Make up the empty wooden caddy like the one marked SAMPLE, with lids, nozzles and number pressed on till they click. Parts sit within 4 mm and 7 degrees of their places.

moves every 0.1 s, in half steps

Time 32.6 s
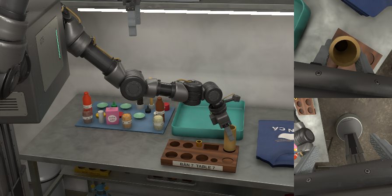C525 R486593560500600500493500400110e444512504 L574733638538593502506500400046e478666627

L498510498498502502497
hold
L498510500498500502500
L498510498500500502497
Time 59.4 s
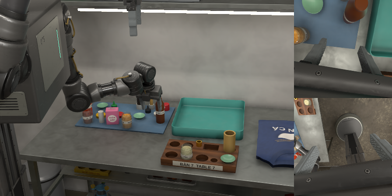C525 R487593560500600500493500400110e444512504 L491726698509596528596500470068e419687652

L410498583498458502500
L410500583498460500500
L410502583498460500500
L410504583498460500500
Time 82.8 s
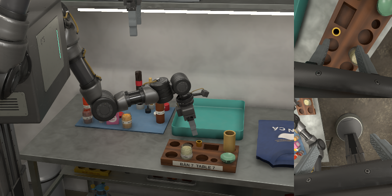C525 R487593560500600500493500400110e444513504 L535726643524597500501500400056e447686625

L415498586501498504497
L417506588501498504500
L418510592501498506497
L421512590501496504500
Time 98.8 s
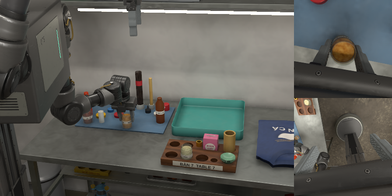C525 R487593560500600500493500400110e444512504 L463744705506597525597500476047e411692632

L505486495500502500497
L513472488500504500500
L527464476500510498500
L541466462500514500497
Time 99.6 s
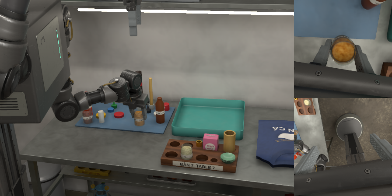C525 R487593560500600500493500400110e444512505 L481733689512596524590500456047e408691639

L589468413500536500500
L587468413500538500497e537496521
L583468412500540498500e545498508
L583468412500542498500e552498499
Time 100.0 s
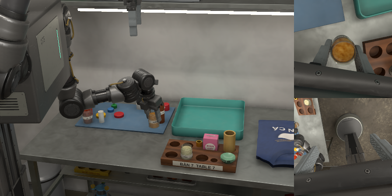C525 R487593560500600500493500400110e444512505 L498727671518596521575500434047e414690644

L583470410500544498500e557500488
L583472410498544500500
L582478408498542500500
L584480408500540500500
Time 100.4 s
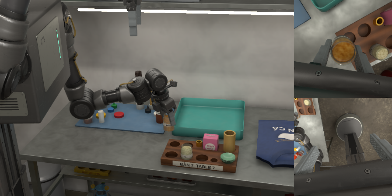C525 R487593560500600500493500400110e444513505 L514723654522596514553500415047e426690641

L584486408500538498500
L584490410500536498500
L584494410498532500500
L585498414500530500500
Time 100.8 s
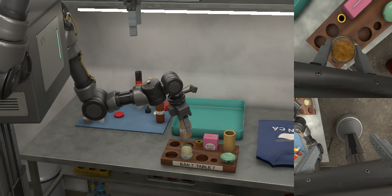C525 R487593560500600500493500400110e444513505 L531721636525596508532500405047e440688633

L578500423500526500500
L566504436500520500500
L546508455498514500500
L528518472498510500500
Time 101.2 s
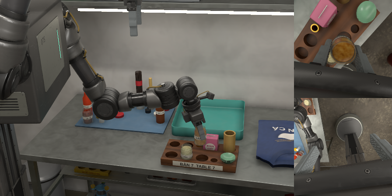C525 R487593560500600500493500400110e444513505 L543723624525597505519500402047e452684626

L512536486
L503552494
L498556500
L498546500
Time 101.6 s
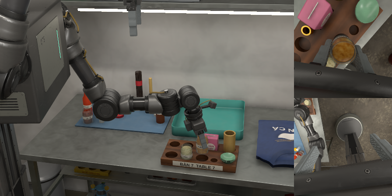C525 R487593560500600500493500400110e444513505 L544732623525597504518500402047e452683623

L498526500
hold
hold
hold
L500500500
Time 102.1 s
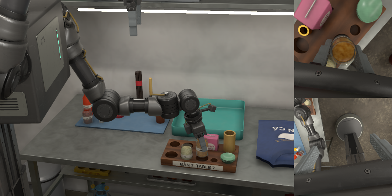C525 R487593560500600500493500400110e444513504 L543735623526597504518500402047e452684622

hold
L500504500
L500510498
L500514498
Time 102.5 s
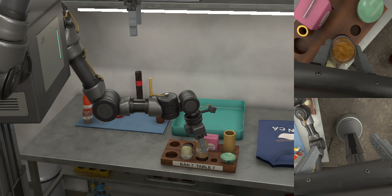C525 R487593560500600500493500400110e444513504 L544736623525597504518500402047e452684622

L500514500
L502514500
L500516500
L500516500
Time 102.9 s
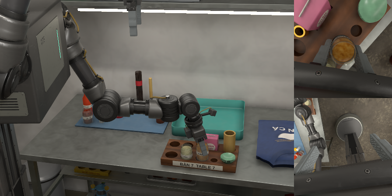C525 R487593560500600500493500400110e444513504 L544740623526597504518500402047e452683622

L500516500
L498520500
L500520500
L498518500
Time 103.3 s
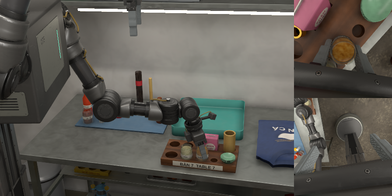C525 R487593560500600500493500400110e444513504 L544744623525597504518500402047e452683621

L500510500
hold
hold
hold
L500504500500500500511
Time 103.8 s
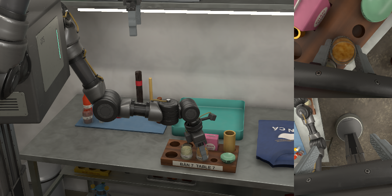C525 R487593560500600500493500400110e444513505 L544744623526597504517500402047e453683621

hold
hold
hold
L500496500
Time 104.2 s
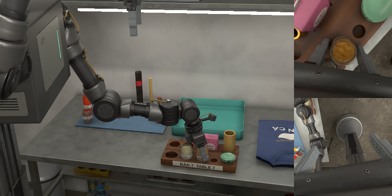C525 R487593560500600500493500400110e444513505 L544745623526597504518500402058e453683621

L498480500
L498462500
L500448500
L500444500
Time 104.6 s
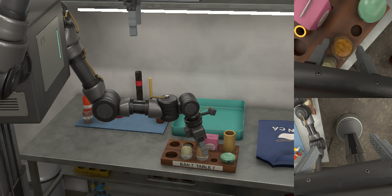C525 R487593560500600500493500400110e444513505 L544737623526596504518500402058e452684622

L495450509500498500500
L487462520500494500497
L475476542500486500500
L464486561500482500500
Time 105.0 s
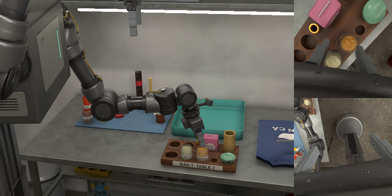C525 R487593560500600500493500400110e444513505 L541730628526596506524500403055e450684625

L449494582500476500497
L440498591500474500497
L431502598500470500497
L427506601500466500497
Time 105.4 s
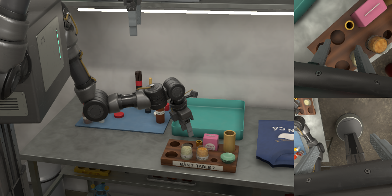C525 R487593560500600500493500400110e444513504 L528730647525596510541499409049e441688631

L425508597500464502497
L422508595500462502497
L420510592500462502497
L416510590500460502497
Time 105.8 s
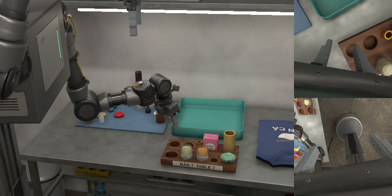C525 R487593560500600500493500400110e444513504 L513732666520597516563499422043e430690636

L415510584500460502497
L412508581500458502497
L411508575498458502497
L411506571498458502497
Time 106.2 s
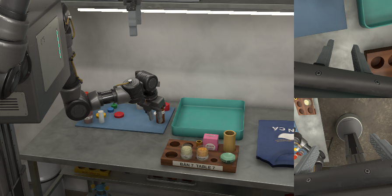C525 R487593560500600500493500400110e444513504 L495733682514597520583499444037e420690640

L408506567498460502497
L406504565498458502500
L407502561498460502500
L405502557498458502500
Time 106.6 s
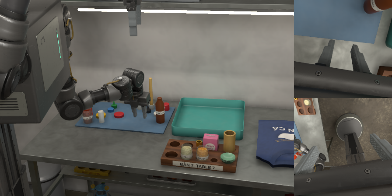C525 R487593560500600500493500400110e444513504 L477734694507597521595500469036e411690641

L401500558498458502500
L401498556498458500500
L399494556498460500500
L396494555496460501500
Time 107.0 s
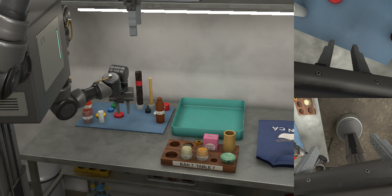C525 R487593560500600500493500400110e444513504 L457733706501598520600499497036e405690641

L396494555496460501500
L398496552496460501500
L409498545496466501500
L423502539496472501500
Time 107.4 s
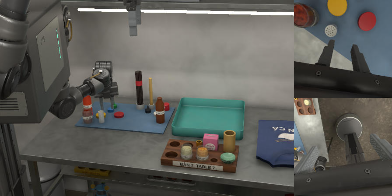C525 R487593560500600500493500400110e444513504 L438733715497599517598499522036e402690642

L441510526494478501500
L460514518494484499500
L479512509
hold
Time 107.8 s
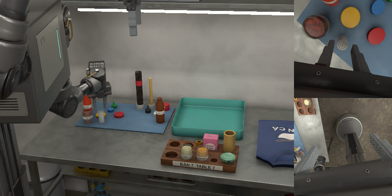C525 R487593560500600500493500400110e444513504 L431735719496599513595499531036e404690643

hold
hold
L500498500500498500500
L500500500
